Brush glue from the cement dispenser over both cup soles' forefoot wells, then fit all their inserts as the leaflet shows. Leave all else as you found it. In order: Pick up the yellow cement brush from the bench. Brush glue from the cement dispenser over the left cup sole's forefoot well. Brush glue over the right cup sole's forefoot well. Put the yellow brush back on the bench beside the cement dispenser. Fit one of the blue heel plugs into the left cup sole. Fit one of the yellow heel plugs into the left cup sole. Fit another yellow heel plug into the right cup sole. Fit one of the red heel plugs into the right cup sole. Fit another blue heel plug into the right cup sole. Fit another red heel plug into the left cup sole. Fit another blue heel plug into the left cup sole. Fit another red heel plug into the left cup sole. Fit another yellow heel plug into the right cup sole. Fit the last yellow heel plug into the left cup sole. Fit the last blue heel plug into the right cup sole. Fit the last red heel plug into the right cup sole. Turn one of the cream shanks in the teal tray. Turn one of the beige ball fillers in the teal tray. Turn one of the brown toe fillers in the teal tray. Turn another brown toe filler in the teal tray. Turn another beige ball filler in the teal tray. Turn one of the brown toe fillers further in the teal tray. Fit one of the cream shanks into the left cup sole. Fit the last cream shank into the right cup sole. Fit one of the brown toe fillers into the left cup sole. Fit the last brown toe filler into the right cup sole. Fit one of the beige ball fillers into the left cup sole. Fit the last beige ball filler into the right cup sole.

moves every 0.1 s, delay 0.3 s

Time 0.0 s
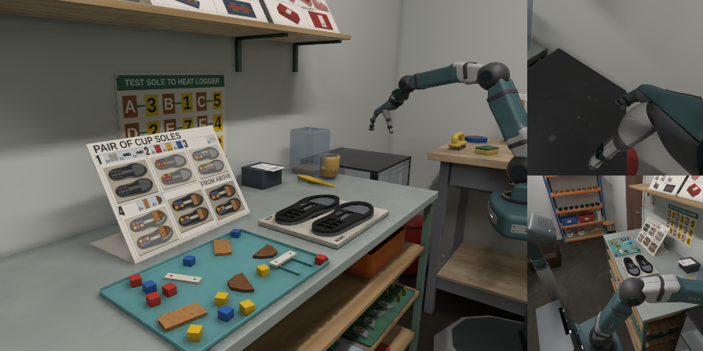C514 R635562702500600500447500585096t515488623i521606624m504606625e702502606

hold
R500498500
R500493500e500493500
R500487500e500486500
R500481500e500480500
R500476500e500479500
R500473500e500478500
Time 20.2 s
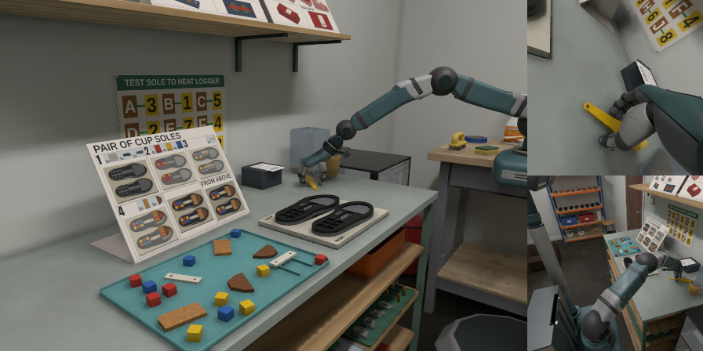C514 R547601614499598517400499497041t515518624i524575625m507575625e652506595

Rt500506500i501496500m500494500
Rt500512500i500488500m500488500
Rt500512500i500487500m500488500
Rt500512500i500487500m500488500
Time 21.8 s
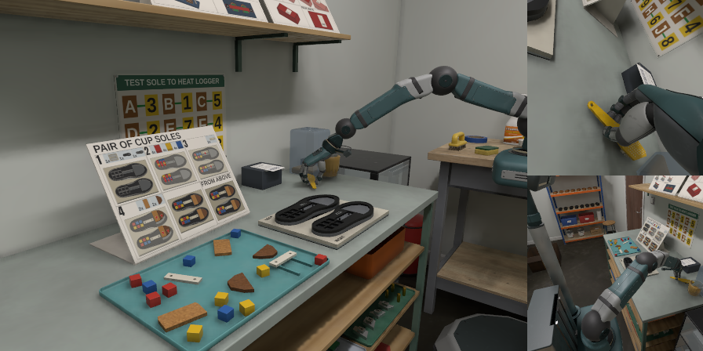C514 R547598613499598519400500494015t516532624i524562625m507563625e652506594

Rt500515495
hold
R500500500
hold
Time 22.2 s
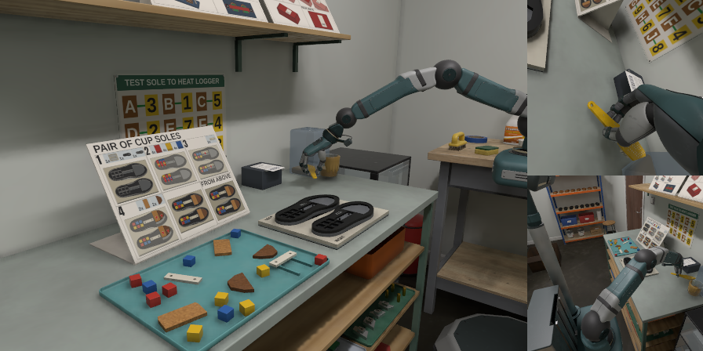C514 R547590613499598519400500494016t516532624i524562625m507563625e654501594

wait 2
R499491497497504503500
R498479493493509507500
R496463487488515512500
R495451484482520517500
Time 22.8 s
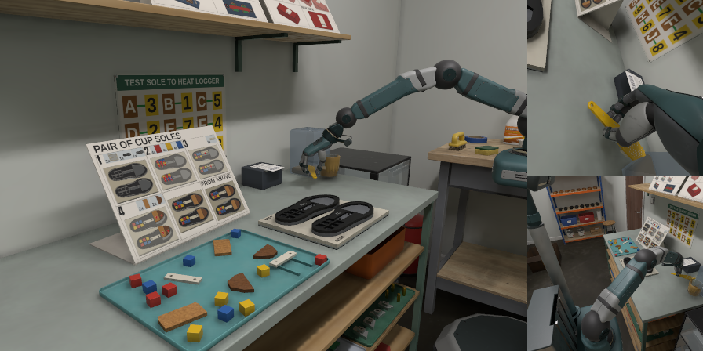C514 R547590613499598519400500494016t515532623i524562625m507563625e654501594

R500445489477524520500
R509445500474526522500t501518494m499490495
R520451516473527522500t501516495
R529457528472527522500
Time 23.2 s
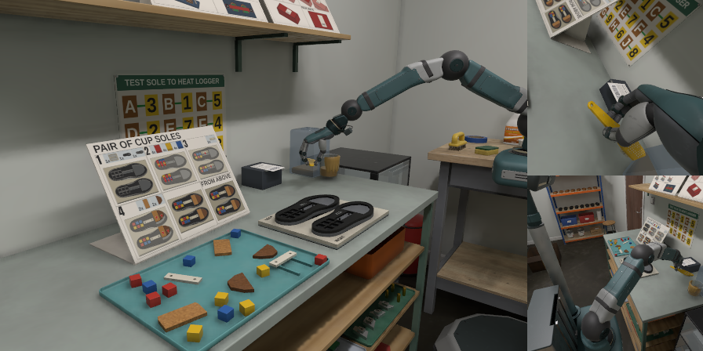C514 R544576608485599504402485516016t515532623i524562625m507563625e660491591

R534460535472526523500t501519494i498492498m499489496
R536464537472524524500t501522492i498491497m499489495
R535475541472523525500t501523492i498490497m499488495
R533488546472521526500t501522492
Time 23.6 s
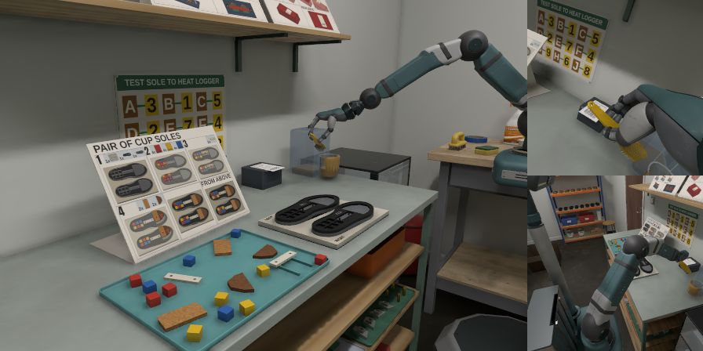C514 R550555612451585479425471559016t516531624i524562625m506563625e674476592

R529506550473519526500i499490496
R526519551475517525500
R519521541481512520500
R512515528488508514500
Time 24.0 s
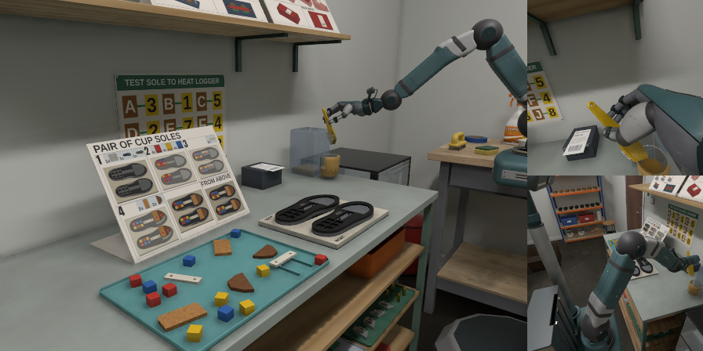C514 R564542628418550473459481589015t515532624i523562625m506563625e684469595

R507508515495504507500
Rt500516495i499494498m500491496
Rt500515495
R500500501
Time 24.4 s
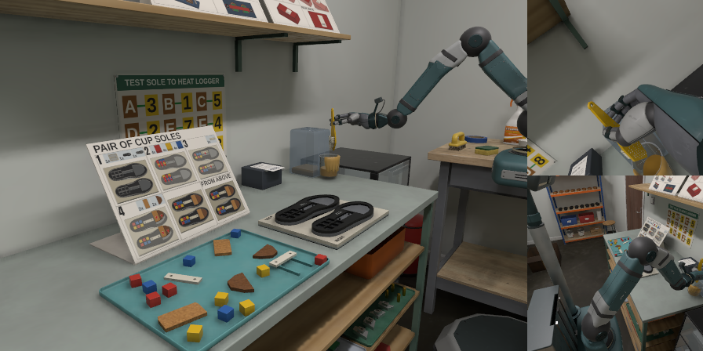C514 R571547644404516479479499598015t515532624i524562625m506563625e679474603

R500500501
hold
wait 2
R497507501499500502500
R495515502499500503500
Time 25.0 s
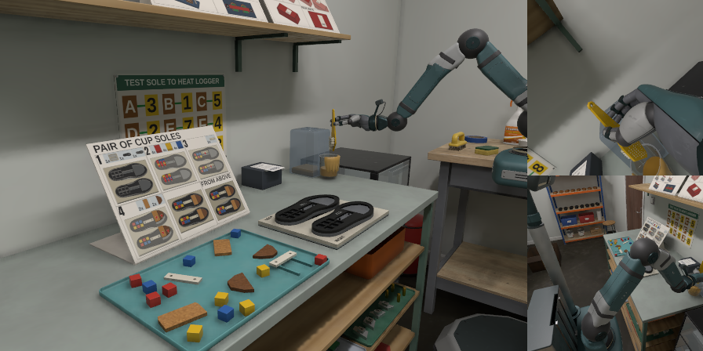C514 R572548646403514481480500598016t515532624i524562625m506563625e679475604

R495522502500500502500
R498524502
R500526501500500501500
R500526500
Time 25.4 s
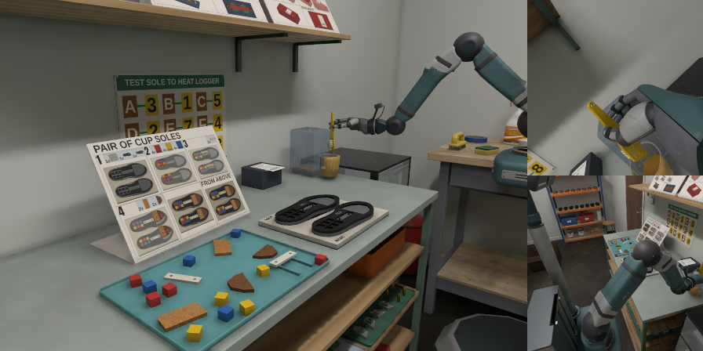C514 R570552647403512480480500598016t515532624i524562625m506563625e676478605

R500526500
R500525500
R500522500
R500519500
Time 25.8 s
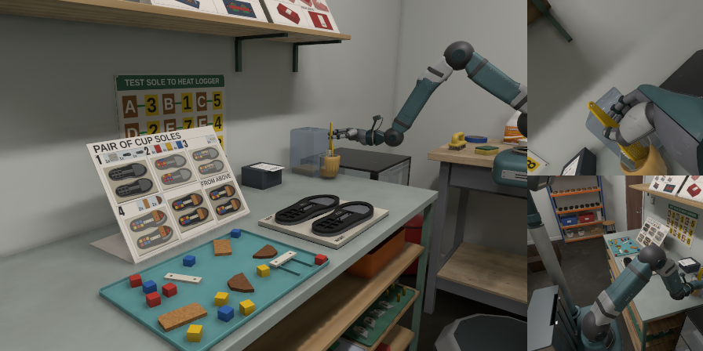C514 R570563647403511480480500598016t515532624i524562625m506563625e670485608

R501510500
hold
R501495501
R500489501
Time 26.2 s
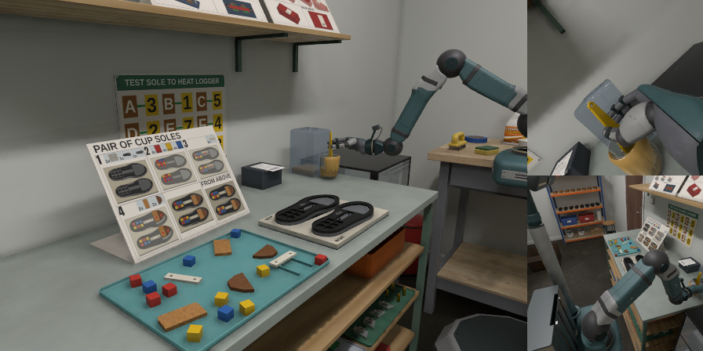C514 R570571647403511480480500598016t515532624i524562625m506563625e666491610

R500485500
R500484500
R500485500
R500487500
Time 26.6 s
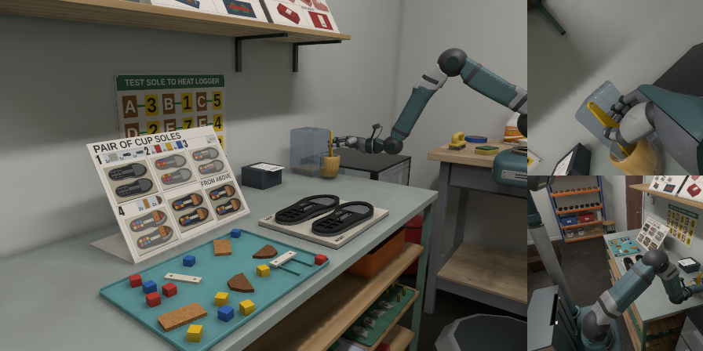C514 R570569647403511481480500598016t515532624i524562625m506563625e666490610

R500492500
hold
hold
R500498500
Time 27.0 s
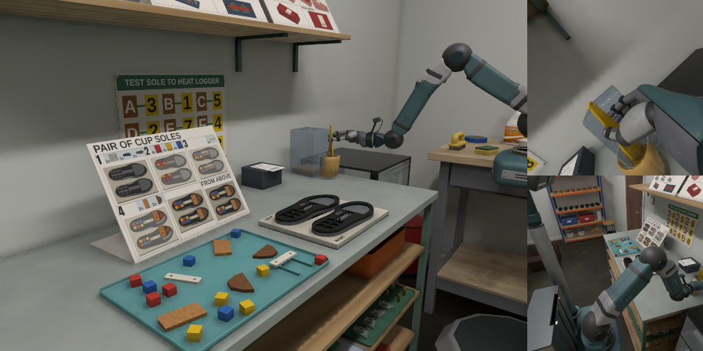C514 R570563647403511481480500598016t515532624i524562625m506563625e669486608

R501490500
R501480500
R500471500
R499465499
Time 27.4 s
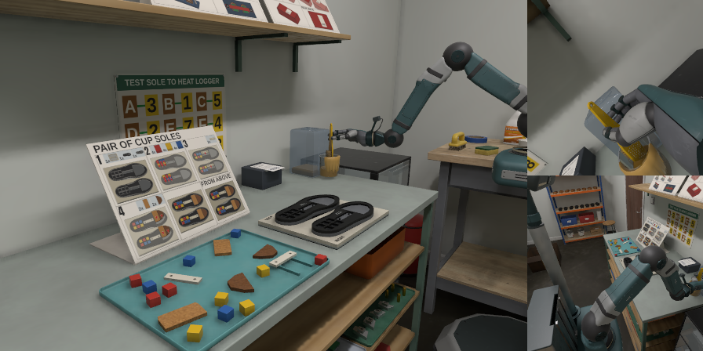C514 R570562647403511481480500598016t515532624i524562625m506563625e670485608

R498465494501499498500
R496470486502497496500
R491485467504494492500t499515496i499495499
R485500450506490488500
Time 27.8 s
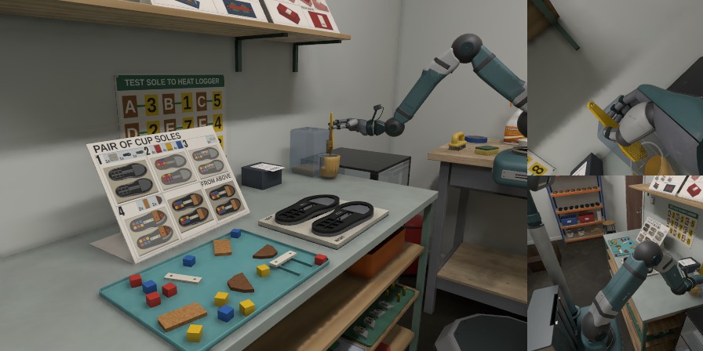C514 R570550647403511480480500598016t515532624i524562625m506563625e675479606

R482508440508487486500
R481508437509486485500t500518494i499493498m500490495
R481508436509485485500t500520492i499492497m500488494
R481508435510485486500t501523491i499491497m499487494
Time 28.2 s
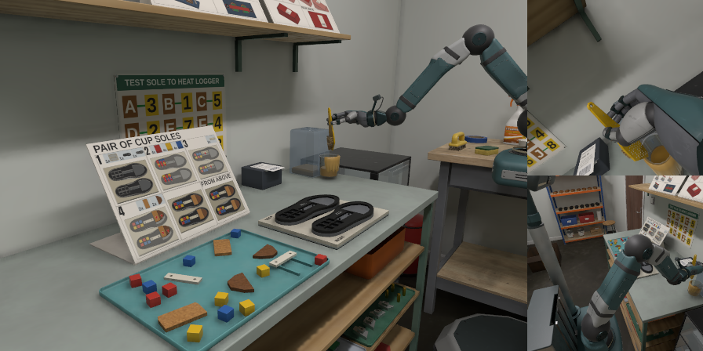C514 R566546631408525472470497595016t515531624i523562625m506563625e680472599

R481509435510484486500
R480509435510484487500
R480509435511483487500
R480509435511483488500
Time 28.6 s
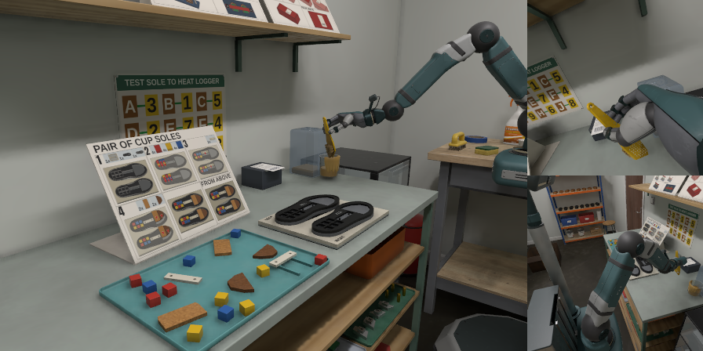C514 R559550605423548459449492586015t514532624i523561625m507563624e679471591

R481509435511483488500
R480508434511482489500
R480509434511482489500
R480510434511482489500
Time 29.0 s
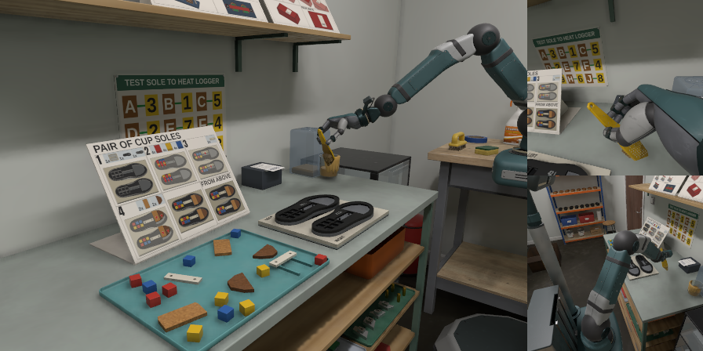C514 R551555578444568452429491570015t514532624i523562625m506563624e675473583

R481510434511482490500
R481512435511482491500
R483521442510484492500
R485530451508486494500
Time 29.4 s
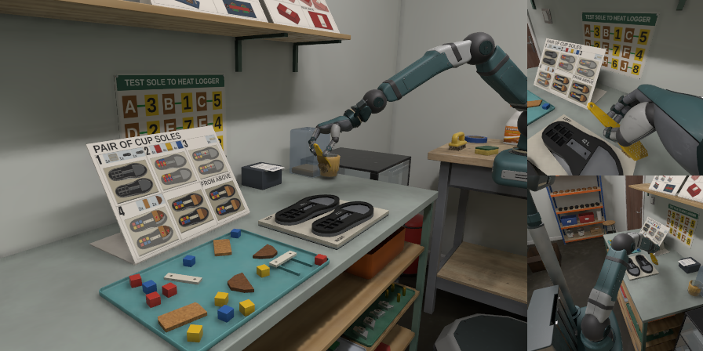C514 R544560551469583454412494548015t514532624i523562625m506563624e667481574

R491530470505492497500
R497525488
R500513498
R501505500500500500500t501516495i499495499m500490496
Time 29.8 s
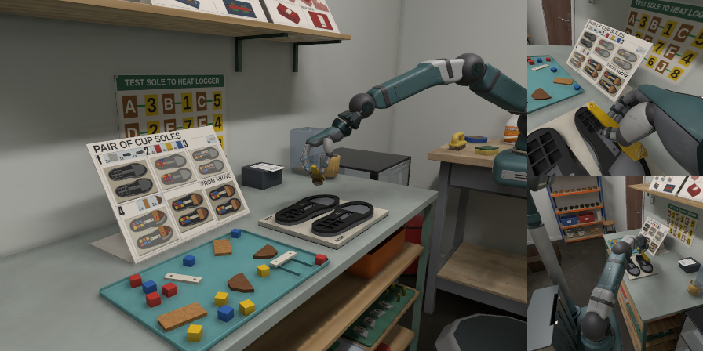C514 R538570528488591461404499527015t514532624i523561625m506563624e657497564

Rt501515495m500491496
hold
hold
R500500501
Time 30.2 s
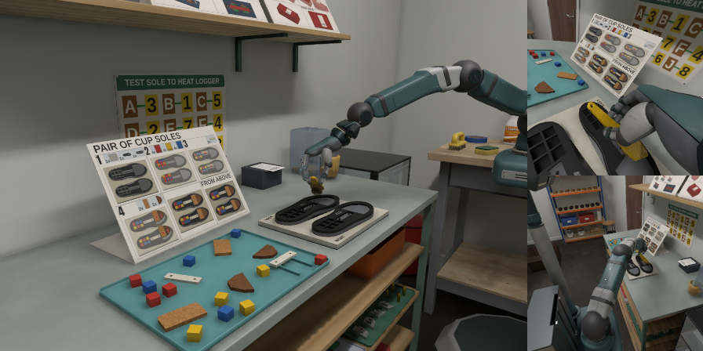C514 R538575527489592461403499526016t514532624i523562625m506563625e655502562

hold
hold
hold
hold
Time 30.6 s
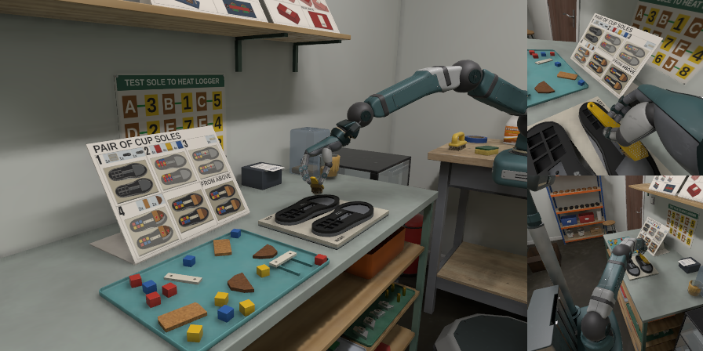C514 R538575527489592461403499526016t515532624i523562625m506563625e655502562

hold
hold
hold
hold
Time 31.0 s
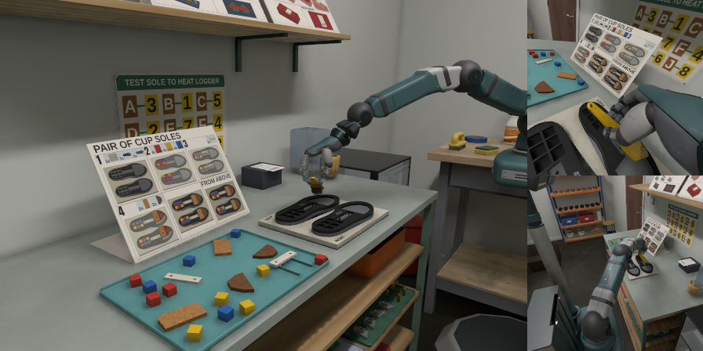C514 R538575527489592461403499526016t515532624i523562625m506563625e654502562

R498506502499501499500
R496512503499503497500
R495516503499503497500
R495514502499502498500
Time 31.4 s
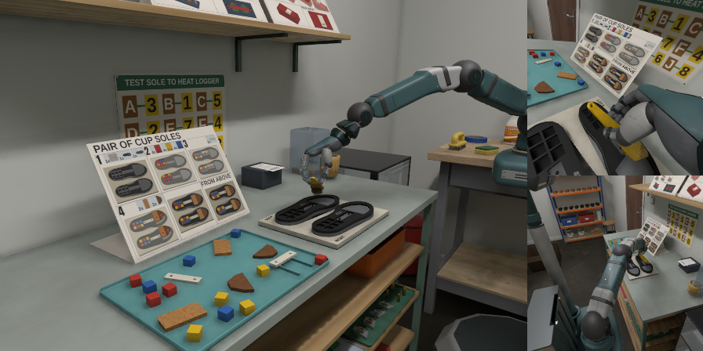C514 R538575527489592461403499526016t515532624i523562625m506563625e654502562

R497511501
R499509499
R499508498
R500508499
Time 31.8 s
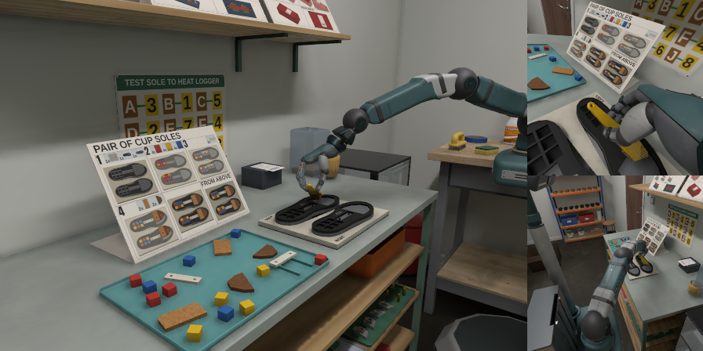C514 R536581528491591460404504529016t515532624i523562625m506563625e652507562

R505505505500501500500
R510502512
R513499516500502500500
R515501516500502499500
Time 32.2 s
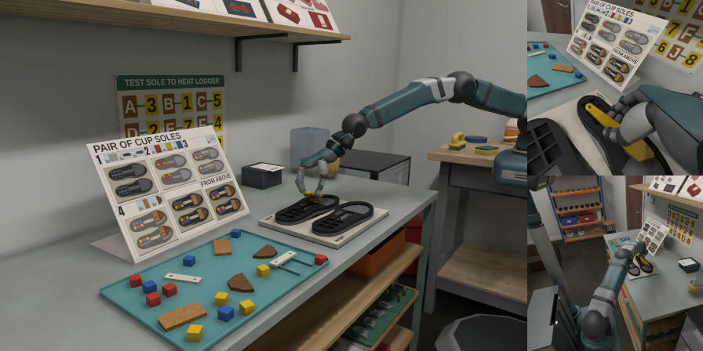C514 R536584528491591460404504529016t515532624i523562625m506563624e651510562

R517502507
R518501495500499500500
R513501485500497500500t501516495i499493497m499490496
R505501480500497500500t500515495m500491496
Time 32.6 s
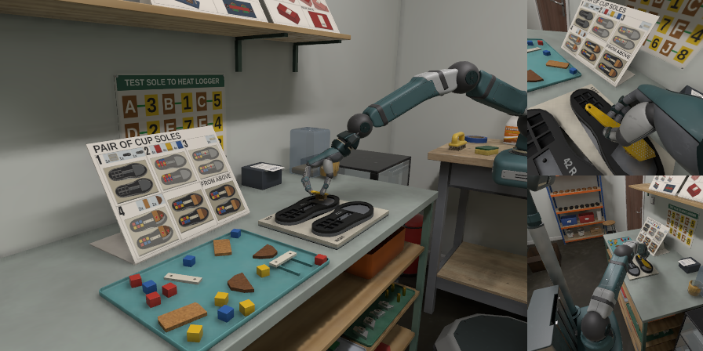C514 R541585534491591460405504532016t515532624i523562625m506563624e654503564

R497502478500497500500
R492500479500497500500i500494498
R487499488
R483499499500501500500
